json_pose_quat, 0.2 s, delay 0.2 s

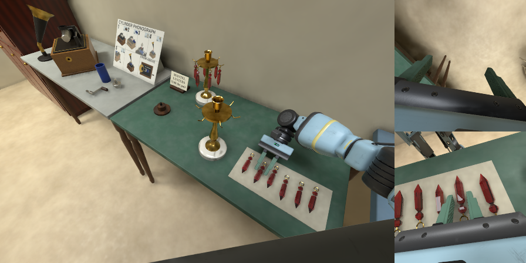R 449 -300 20, -53 57 -63, 73 69 1, 27. L 399 420 328, 0 0 -100, 0 100 0, 110. Base. Camera 175 -12 586, 66 -10 -75, -15 -99 0
{"right": {"position": [0.449, -0.300, 0.020], "rotation": [0.391, -0.355, -0.831, -0.174], "gripper": 0.027}, "left": {"position": [0.399, 0.420, 0.328], "rotation": [0.000, -0.001, 1.000, 0.000], "gripper": 0.110}, "base": [0.000, 0.000, 0.000]}

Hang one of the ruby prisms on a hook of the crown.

{"right": {"position": [0.449, -0.300, 0.022], "gripper": 0.012}}
